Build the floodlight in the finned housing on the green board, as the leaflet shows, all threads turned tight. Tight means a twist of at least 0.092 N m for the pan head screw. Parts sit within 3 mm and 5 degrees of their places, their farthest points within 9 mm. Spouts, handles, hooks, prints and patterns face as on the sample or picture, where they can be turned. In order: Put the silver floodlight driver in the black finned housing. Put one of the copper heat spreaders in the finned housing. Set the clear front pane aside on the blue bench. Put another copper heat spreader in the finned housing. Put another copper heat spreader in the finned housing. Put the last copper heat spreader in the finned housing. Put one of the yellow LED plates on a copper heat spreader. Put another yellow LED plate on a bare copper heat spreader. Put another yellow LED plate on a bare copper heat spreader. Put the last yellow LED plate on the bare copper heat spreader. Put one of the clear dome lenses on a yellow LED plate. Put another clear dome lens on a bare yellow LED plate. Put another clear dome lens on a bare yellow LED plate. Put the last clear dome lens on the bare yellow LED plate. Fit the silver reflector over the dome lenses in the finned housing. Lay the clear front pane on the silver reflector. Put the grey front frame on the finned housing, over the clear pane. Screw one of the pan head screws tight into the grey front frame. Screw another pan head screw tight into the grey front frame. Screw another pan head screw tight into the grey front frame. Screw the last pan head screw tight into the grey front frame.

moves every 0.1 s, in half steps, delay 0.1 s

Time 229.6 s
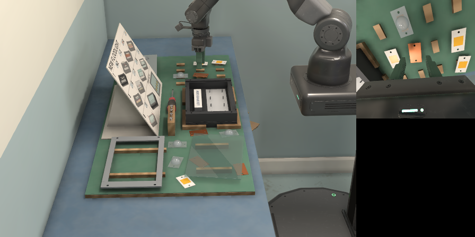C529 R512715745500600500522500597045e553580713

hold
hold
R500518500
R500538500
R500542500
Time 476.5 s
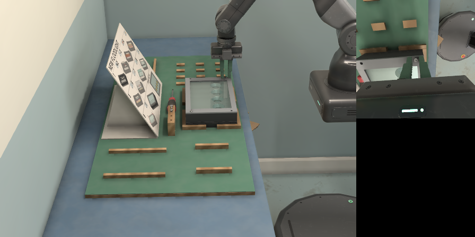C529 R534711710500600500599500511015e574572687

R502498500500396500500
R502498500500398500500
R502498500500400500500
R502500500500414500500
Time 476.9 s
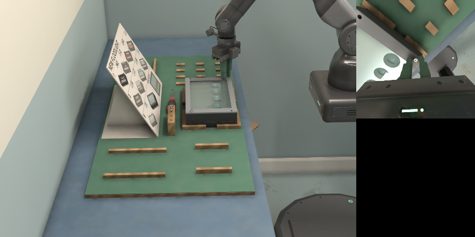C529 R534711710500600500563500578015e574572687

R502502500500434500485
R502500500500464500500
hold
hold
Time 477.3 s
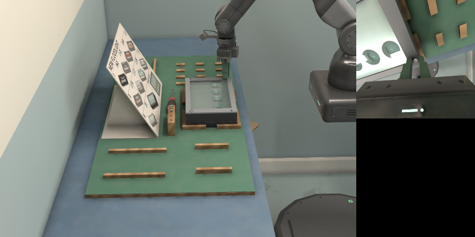C529 R534711710500600500527500596015e574572687

R502500500500500500500
hold
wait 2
R502500498500526500500
R502500498500554500500
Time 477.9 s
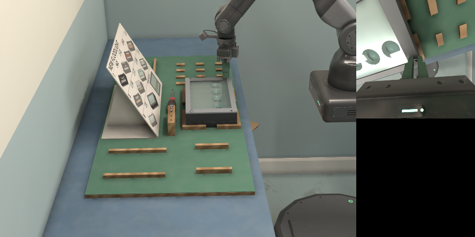C529 R534711710501600500527500596009e574572687

R502500498500578500500
R502498498500594500500
R502498498500600500500
R502498498500604502500
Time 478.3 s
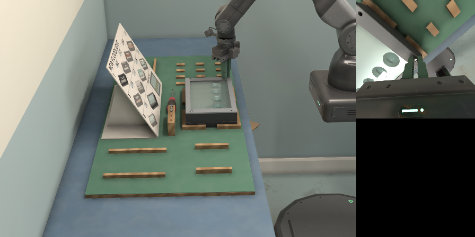C529 R534711710501600500573500569008e574572687

R502498498500604502500
R502498500500602500500
R502498500500602500500
R502498500500604500500
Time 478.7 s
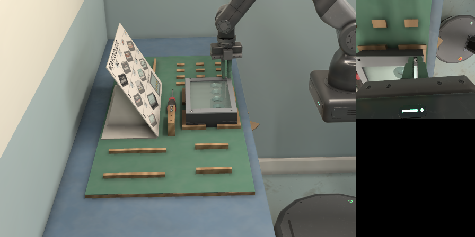C529 R534711710500600500600500498008e574572687

R502498500500604500500
R502498500500600500500
R502498500502584500500
R502498500502564500500
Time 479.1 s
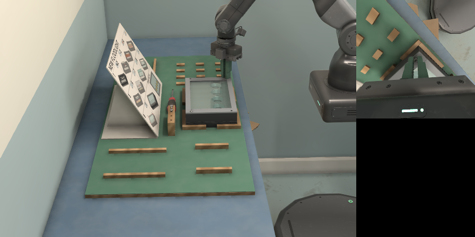C529 R534711710500600500570500429008e574572687

R502498500500538500500
hold
hold
R502498500500532500500
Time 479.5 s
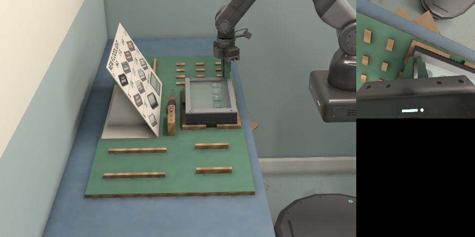C529 R534711710500600500546500411007e574572687

R502498500500560500500
R502498500500560500500
R502498500500548500510
R502498500500528500507
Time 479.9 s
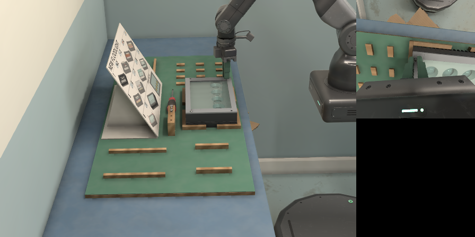C529 R534711710500600500515500401008e574572687

hold
hold
hold
hold
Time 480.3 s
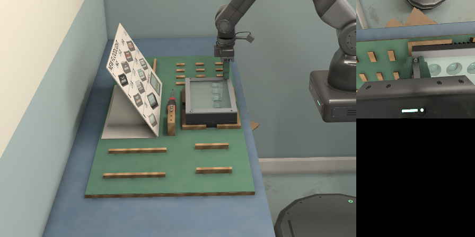C529 R534711710500600500503500400015e574572687

hold
hold
R502484498
R499472494500494502500
R492478487500480502500
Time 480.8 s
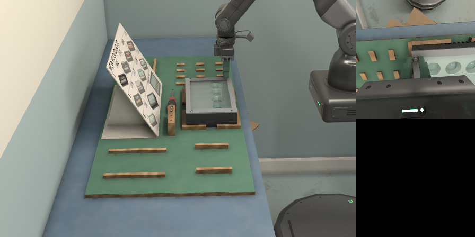C529 R534709710500600500503500400015e575572687

R484492478500464500500
R472498466500446500500
R466498455500428500503
R458498444500410500500
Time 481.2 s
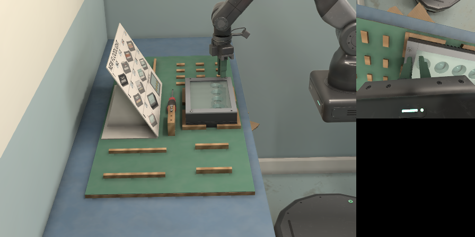C529 R529707704500600500536500407015e575571684

R450500438500398500500
R446500434500394500500
R448498434500392500500
R448498434498390500500
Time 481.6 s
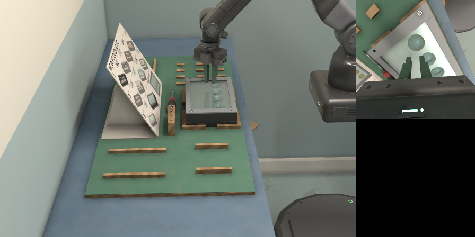C529 R517708690500600500591500459018e571574676

R448498434498390500500
R446498434500392500500
R448498436500392500500
R448500436498390500500
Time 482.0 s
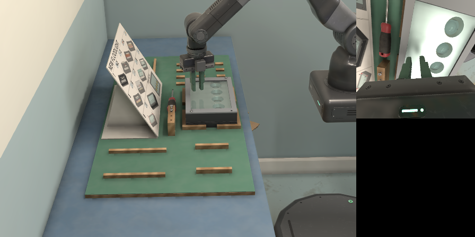C529 R505707676501600501592499540018e566578668

R448500434498390500500
R446498434498392500500
R448498438498394502500
R456498445500406502500
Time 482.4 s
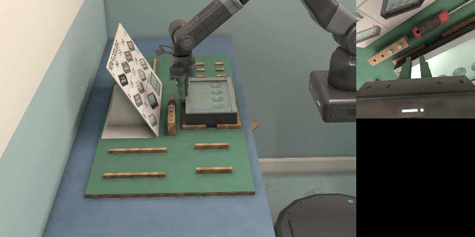C529 R493707661501600500532500595018e561584660

R461498452500420500500
R471500464500438500500
R481500475498456500500
R490498488498474500500
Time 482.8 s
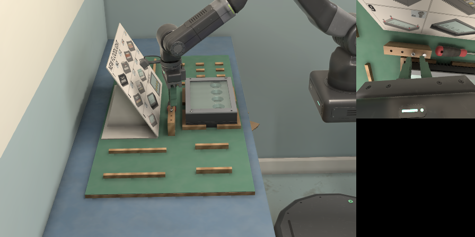C529 R485708651501600500476500597018e557590654

R495496497
R500498500500498502500
hold
R502498502500500500500
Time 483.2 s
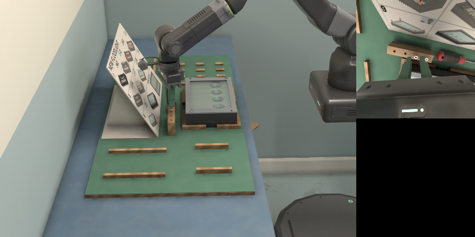C529 R484707650500600500468500595018e557591654

R502498502
R502500502
R504508501
R504516501
R502518502
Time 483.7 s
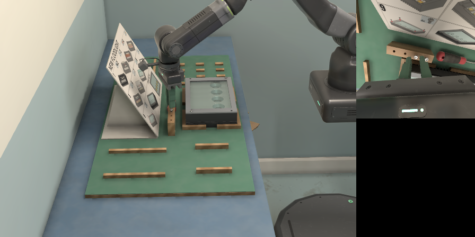C529 R484709650500600500469500595018e556591653

R502518502
R502512502
R502508502
hold
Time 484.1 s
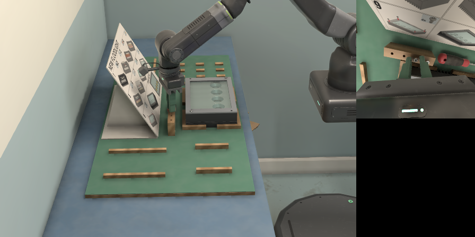C529 R484712650500600500469500595018e555593653

hold
R502498502500500500482
hold
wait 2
R502498500
